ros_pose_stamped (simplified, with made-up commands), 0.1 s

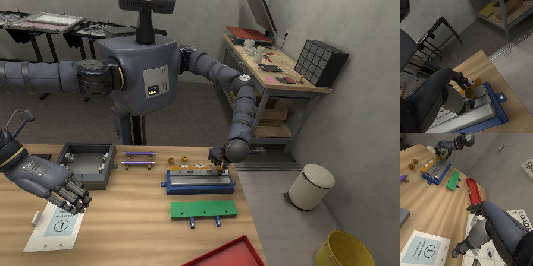R 330 -462 196, 0 0 -100, 80 60 0, 96, tips 15 -12 123, 21 106 124, 4 106 125, -13 107 122, -28 104 102. L 485 24 70, -1 0 -100, 80 -60 0, 31, tips 16 -24 124, 24 -70 125, 6 -70 125, -10 -40 66, -22 -39 60. Base. Camera 733 -495 670, -46 64 -61, 74 66 13
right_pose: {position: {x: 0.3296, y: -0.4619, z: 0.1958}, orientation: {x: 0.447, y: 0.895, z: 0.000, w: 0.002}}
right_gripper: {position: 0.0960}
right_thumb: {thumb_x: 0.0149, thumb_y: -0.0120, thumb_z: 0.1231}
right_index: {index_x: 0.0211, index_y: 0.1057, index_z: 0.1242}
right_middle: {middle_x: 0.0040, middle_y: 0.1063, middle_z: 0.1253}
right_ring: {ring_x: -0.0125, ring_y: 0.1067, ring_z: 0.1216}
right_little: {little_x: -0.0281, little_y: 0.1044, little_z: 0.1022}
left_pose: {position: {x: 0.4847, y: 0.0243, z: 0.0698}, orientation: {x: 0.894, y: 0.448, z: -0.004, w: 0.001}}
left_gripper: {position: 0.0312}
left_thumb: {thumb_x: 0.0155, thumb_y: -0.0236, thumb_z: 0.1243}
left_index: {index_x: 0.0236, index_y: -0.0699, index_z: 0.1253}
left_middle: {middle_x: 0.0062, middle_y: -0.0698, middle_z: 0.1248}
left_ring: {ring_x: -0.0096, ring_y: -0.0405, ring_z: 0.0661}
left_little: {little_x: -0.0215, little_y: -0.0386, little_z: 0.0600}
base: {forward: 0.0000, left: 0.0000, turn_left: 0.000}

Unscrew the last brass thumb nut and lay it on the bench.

right_pose: {position: {x: 0.3296, y: -0.4610, z: 0.1963}, orientation: {x: 0.447, y: 0.895, z: -0.001, w: 0.002}}
left_pose: {position: {x: 0.4861, y: 0.0250, z: 0.0675}, orientation: {x: 0.914, y: 0.405, z: 0.001, w: 0.000}}
left_gripper: {position: 0.0204}
left_thumb: {thumb_x: 0.0155, thumb_y: -0.0266, thumb_z: 0.1243}
left_index: {index_x: 0.0236, index_y: -0.0659, index_z: 0.1253}
left_middle: {middle_x: 0.0061, middle_y: -0.0678, middle_z: 0.1248}
left_little: {little_x: -0.0214, little_y: -0.0386, little_z: 0.0600}
